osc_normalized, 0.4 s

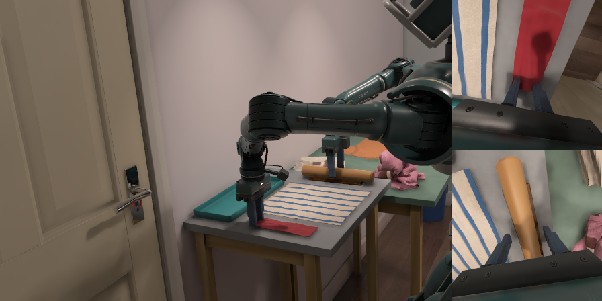R 410 -199 38, -1 0 -100, 1 -100 0, 66. L 485 198 14, 0 1 -100, -1 100 1, 27. Base. Camera -193 1271 570, 56 -79 -27, -83 -55 -10

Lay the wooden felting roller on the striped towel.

[0.016, 0.005, -0.048, 0.000, 0.000, 0.000, 0.47, -0.002, -0.002, 0.000, 0.000, 0.000, -0.003, 0.80, 0.000, 0.000, 0.000]
